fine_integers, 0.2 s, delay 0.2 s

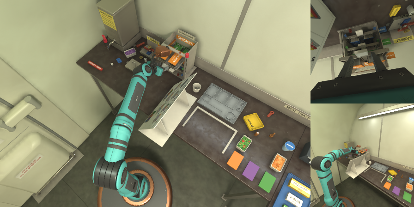R 771 115 1070, 80 -17 -57, 20 98 0, 52. Base. Camera 76 -260 2041, 39 27 -88, 46 -88 -6
77121,11530,106976,2193,21688,-1167,5184,0,0,0

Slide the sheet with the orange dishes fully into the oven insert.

77479,11568,105915,2179,21714,-1154,5183,-8,-4,1
